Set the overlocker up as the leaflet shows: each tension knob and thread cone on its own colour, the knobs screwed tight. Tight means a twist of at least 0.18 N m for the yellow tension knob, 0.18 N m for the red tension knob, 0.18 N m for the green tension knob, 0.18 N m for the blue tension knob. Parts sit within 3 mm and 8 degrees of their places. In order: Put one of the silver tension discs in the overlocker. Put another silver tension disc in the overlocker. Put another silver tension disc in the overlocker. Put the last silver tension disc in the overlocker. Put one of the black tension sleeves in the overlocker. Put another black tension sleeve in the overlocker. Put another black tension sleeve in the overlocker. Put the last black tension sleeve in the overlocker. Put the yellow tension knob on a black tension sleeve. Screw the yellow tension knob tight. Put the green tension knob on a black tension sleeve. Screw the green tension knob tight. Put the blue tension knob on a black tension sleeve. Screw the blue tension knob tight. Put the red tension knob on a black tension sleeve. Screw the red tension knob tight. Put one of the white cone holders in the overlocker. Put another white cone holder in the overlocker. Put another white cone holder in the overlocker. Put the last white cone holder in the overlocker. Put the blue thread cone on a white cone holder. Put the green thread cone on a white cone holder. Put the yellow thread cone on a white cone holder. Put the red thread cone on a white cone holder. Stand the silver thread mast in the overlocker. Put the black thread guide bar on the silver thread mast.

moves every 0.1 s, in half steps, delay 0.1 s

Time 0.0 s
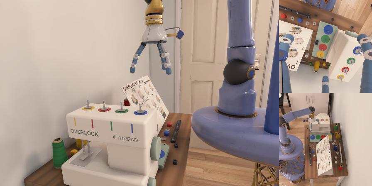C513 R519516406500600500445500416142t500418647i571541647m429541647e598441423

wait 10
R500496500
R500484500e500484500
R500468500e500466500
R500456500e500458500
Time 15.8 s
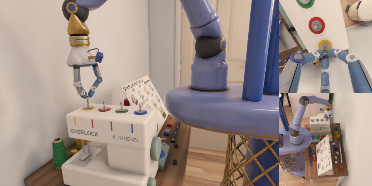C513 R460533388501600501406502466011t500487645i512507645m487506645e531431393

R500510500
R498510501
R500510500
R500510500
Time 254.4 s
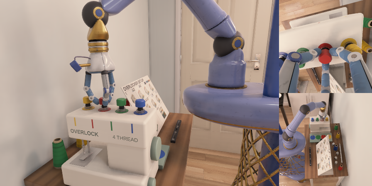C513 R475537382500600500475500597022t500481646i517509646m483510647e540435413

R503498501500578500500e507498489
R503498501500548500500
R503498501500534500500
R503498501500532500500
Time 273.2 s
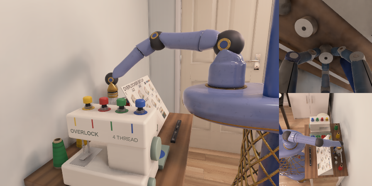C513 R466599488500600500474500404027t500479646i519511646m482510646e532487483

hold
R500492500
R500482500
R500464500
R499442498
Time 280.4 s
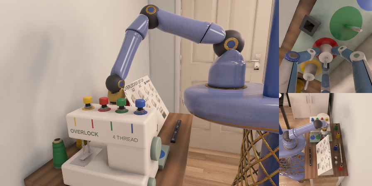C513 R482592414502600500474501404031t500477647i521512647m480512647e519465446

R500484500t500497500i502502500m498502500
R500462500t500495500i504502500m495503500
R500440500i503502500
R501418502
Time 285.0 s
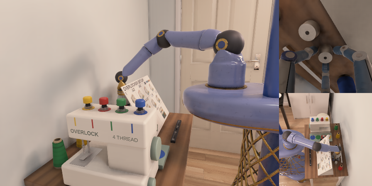C513 R479598501500600500508500400036t500474647i523513647m477513647e542484492

Rt500505500i496497500m505497500
Rt500505500i495498500m505497500
Rt500503500i495498500m505497500
Rt500504498i495497497m505497497
Rt500508496i490494494m510494494
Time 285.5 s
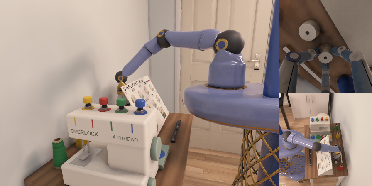C513 R479598501500600500508500400029t500478647i519511648m481511648e542484492

Rt500512495i486492493m514491492
Rt500511495m513492493
Ri487492494
Ri488492494
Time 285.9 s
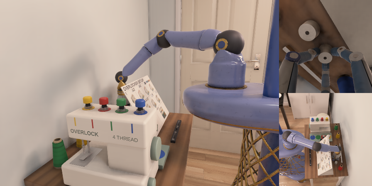C513 R479598501500600500508500400026t500478646i518511646m482511646e542484492

hold
hold
R500494500
R499484498
R491466492
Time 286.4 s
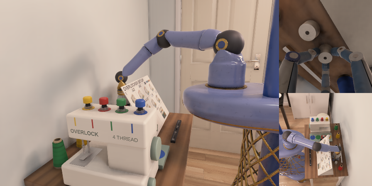C513 R478598501500600500508500400026t500478646i518511646m482511646e542483492

R478448484500502500500
R460434469500504500500
R448426456500506500500
R443424449499506498500
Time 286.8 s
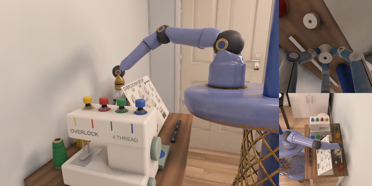C513 R472585496499600500506500400026t500478646i518511646m482511646e539476488

R444426445499506498500e474478464
R447426440500506500500e476478466
R452426436500506500500
R461426433500508500500
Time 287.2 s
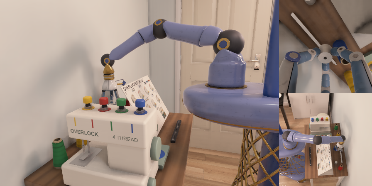C513 R460569483500600500501500400026t500478646i518511646m482511646e534470479

R472424427500508500500
R487426422500506500500
R499428420500506500500
R514432420498506501500
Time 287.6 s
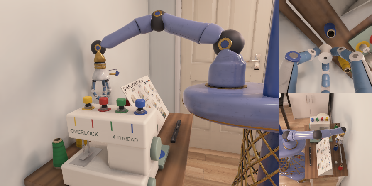C513 R455553467499600501495501400026t500478646i518511646m482511646e532460471

R526436418498506501500i488491494m512492494
R540444416499506498500
R550454416499506498500
R559462416499508498500e534446476
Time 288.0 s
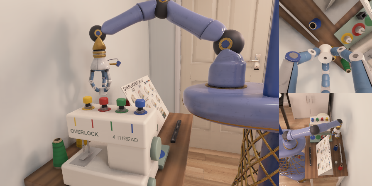C513 R462540448499600501491501400026t500478646i519510646m482511646e538446464

R566472418497508499500
R570484418497506499500
R573498421499506498500
R576514423499506498500
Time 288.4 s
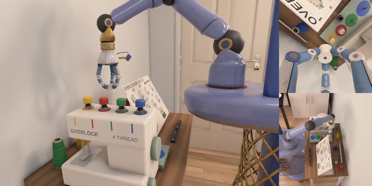C513 R476534430499600501485501401026t500478646i519510646m482511646e546435457

R573530428497506499500
R567550436497506499500
R559568443499508498500
R546582455499508498500
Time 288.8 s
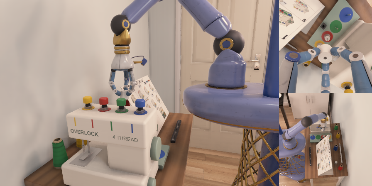C513 R492543415499600501480501402027t500478646i519510646m482511646e546432450

R535592465498506501500
R524596477498506501500
R517596486500506500500e446546478
R510582492500504500500
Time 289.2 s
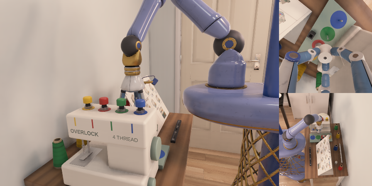C513 R499564408500600500475500403027t500478646i519510646m482511646e535440444

R505562496
R501534497499502503500
hold
hold
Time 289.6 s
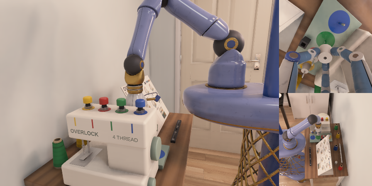C513 R500575407500600500473500404027t500478646i519510646m482511646e530444442

hold
hold
hold
R500500500501500497500
R499504498504500494500
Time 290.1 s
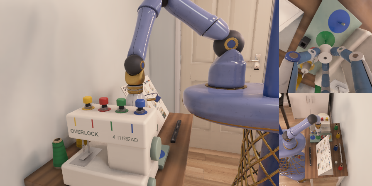C513 R500575407500600500473500404027t500478646i519510646m482511646e531444442

R501508497504500494500
R502510499
R501510502
R500510500i488490493m511491494
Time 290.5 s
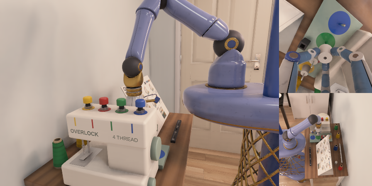C513 R500577407503600502473503404027t500478646i519510646m482511646e528447441

R500510500
R500510500
R500510500
R500510500
